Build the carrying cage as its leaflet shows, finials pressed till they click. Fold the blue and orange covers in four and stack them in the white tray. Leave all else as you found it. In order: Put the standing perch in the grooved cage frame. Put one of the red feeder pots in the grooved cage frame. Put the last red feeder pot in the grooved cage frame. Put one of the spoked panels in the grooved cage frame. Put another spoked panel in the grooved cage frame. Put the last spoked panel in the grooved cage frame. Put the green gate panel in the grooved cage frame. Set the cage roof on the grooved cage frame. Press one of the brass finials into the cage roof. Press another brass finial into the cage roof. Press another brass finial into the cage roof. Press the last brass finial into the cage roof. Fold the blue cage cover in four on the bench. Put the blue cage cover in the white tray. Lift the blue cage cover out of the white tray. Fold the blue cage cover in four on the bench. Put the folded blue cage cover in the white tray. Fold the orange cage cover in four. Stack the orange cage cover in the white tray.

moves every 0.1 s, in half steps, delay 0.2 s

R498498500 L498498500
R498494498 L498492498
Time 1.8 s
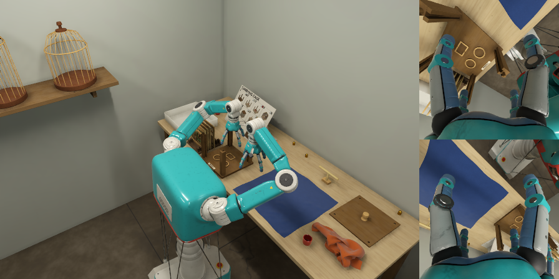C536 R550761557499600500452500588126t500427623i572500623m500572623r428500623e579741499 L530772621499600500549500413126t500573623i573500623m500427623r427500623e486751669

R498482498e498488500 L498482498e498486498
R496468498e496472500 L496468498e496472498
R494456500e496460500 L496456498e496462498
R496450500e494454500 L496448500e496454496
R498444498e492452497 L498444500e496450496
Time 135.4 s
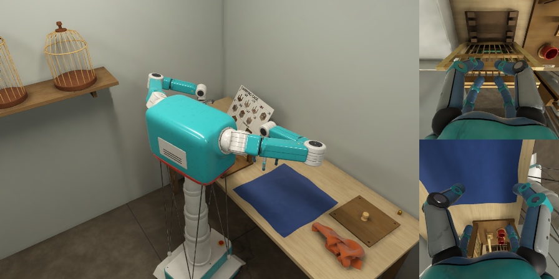C536 R570781578500600500404500529100t500443623i556500623m500556623r444500623e608717518 L484789702500600500598500479029t500521623i521500623m500479623r479500623e413717701

L500510500
L498508500
L498508500
L500508500
L500506500
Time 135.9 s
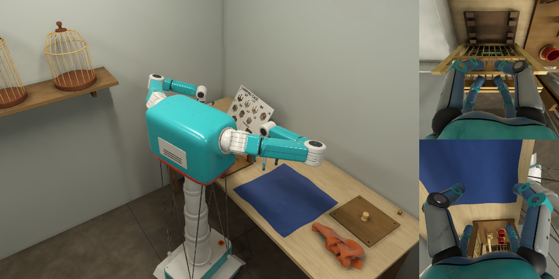C536 R570781578500600500404500529100t500443623i556500623m500556623r444500623e608717518 L484792702500600500598500479029t500521623i521500623m500479623r479500623e414719701

L500504500500502498500
hold
L498498498500500500500
hold
hold
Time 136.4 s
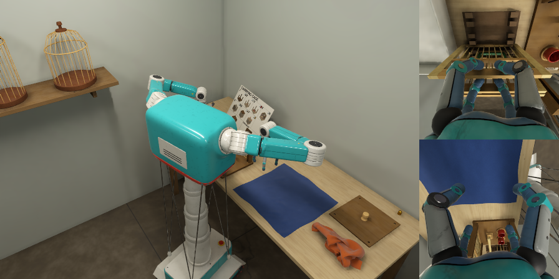C536 R570781578500600500404500529100t500443623i556500623m500556623r444500623e608717518 L484794702500600500598500479029t500521623i521500623m500479623r479500623e414719700

hold
Lt500495500i496500500m500504500r505500500
hold
Lt500495500m500504500r505500500
Lt500495500i496500500m500505500r505500500
Lt500495500i496500500m500505500r505500500
Lt500495500i496500500m500505500r505500500
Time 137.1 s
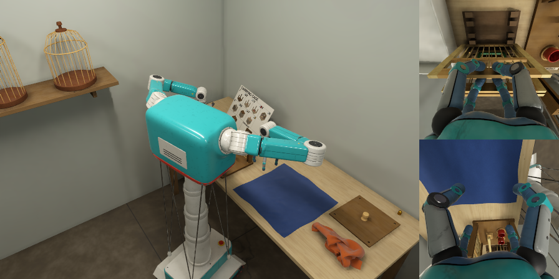C536 R570781578500600500404500529100t500443623i556500623m500556623r444500623e608717518 L484794702500600500598500479019t500515623i517500623m500483623r484500623e414719700

Lt500495500i496500500m500505500r505500500
Lt500501500i496500501m500505500r501500500
Lt500501499i496500500m500500499r500500499
Lt500499499i499500500m500502499r502500499
Lt500491496i492500495m500510495r512500495
Lt500485493i484500490m500519490r520500489
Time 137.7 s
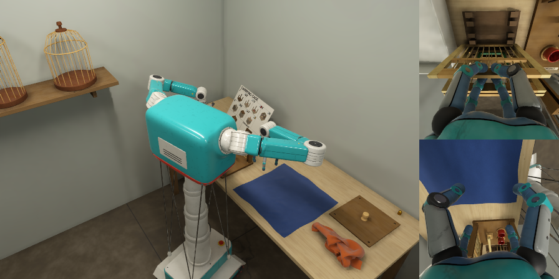C536 R570781578500600500404500529100t500443623i556500623m500556623r444500623e608717518 L484794702500600500598500479013t500513623i512500624m500487623r487500624e414719700

Lt500483490i478500485m500523485r524500484
Lt500484491m500522486r523500485
hold
Li480500487m500521487
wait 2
L500484500
L500472500
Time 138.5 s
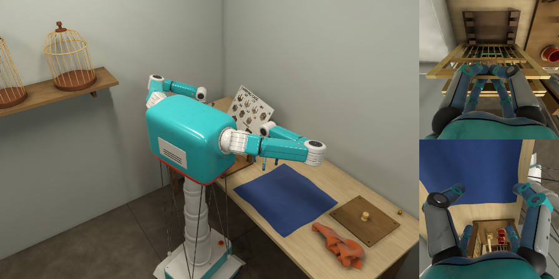C536 R570781578500600500404500529100t500443623i556500623m500556623r444500623e608717518 L484794702500600500598500479007t500510623i511500622m500490622r490500623e414719700

L498466498
L498466498
L498466498
L500468500
L500478500
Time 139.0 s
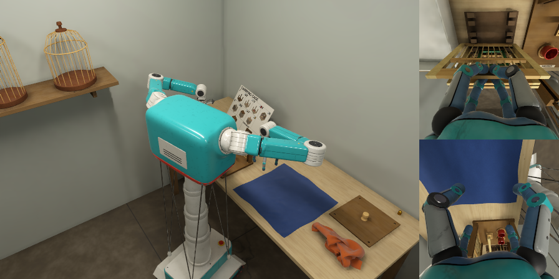C536 R570781578500600500404500529100t500443623i556500623m500556623r444500623e608717518 L485787702500600500598500479007t500510623i511500622m500490622r490500623e413716701

hold
hold
hold
L498478498
L498454498
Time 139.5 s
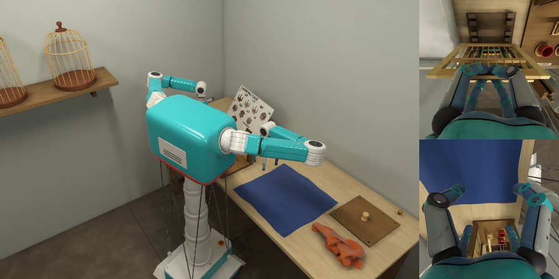C536 R570781578500600500404500529100t500443623i556500623m500556623r444500623e608717518 L485784702500600500598500479007t500510623i511500622m500490622r490500623e413715701

L498430498
L500416498
L500408500
L498406498i479501486r522501486
L498406498
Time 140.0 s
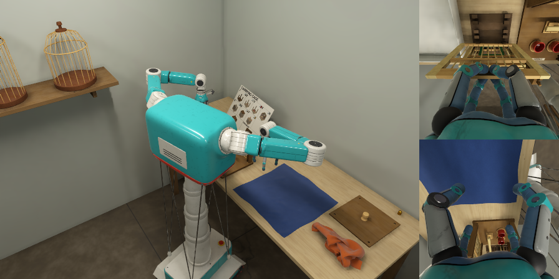C536 R570781578500600500404500529100t500443623i556500623m500556623r444500623e608717518 L485766702500600500598500479007t500510623i511500622m500490622r490500623e411706701

L500408498
L500408498
L502410494500502500500e506462496
L513430479500512500500e518470499
L524452463500524500500e530480502
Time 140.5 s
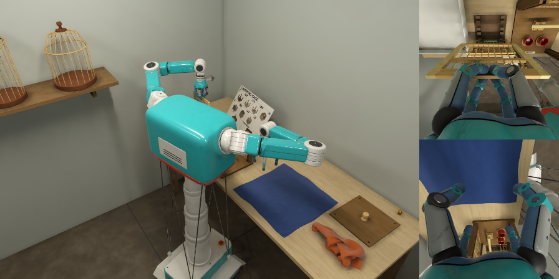C536 R570781578500600500404500529100t500443623i556500623m500556623r444500623e608717518 L485742701500600500598500478007t500510623i511500622m500490622r490500623e412696700

L531476454500530502500i479501486r522501486
L533490452500530502500i479501486m500520487r522501486
L533498452498530500500i479501486r522501486
L531496452498532500500i479501486r522501486
L531498452500532500500i479501486r522501486
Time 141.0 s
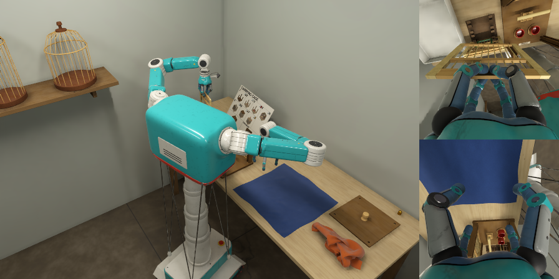C536 R570781578500600500404500529100t500443623i556500623m500556623r444500623e608717518 L493736690500600500589500455007t500510623i511500622m500490622r490500623e421694701

L533498452500530500500i479501486r522501486
L533498452500530500500i479501486r522501486
L533496452500532498500i479502486r522502486
L533496452500530498500i479502486r522502486
L533496452500530500500i479502486r522502486
